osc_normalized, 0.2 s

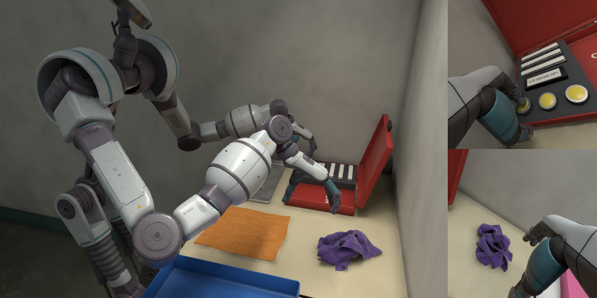R 695 -16 209, 0 0 -100, 100 0 0, 119, tips 21 -14 152, 30 130 154, 6 130 155. L 580 651 75, 0 0 -100, -95 -31 0, 43, tips 21 -26 153, 30 -89 154, 6 -90 154. Base. Camera 785 -1063 802, -30 87 -38, 94 33 0

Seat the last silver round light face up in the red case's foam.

[0.000, 0.000, 0.000, 0.000, 0.000, 0.000, -1.00, 0.000, 0.000, 0.000, 0.000, 0.000, 0.000, 0.000, 0.000, 0.000, 0.000, 0.000, -0.023, 0.000, 0.000, 0.000, 0.28, 0.000, 0.000, 0.000, 0.000, 0.000, 0.000, 0.000, 0.000, 0.000, 0.000, 0.000, 0.000]
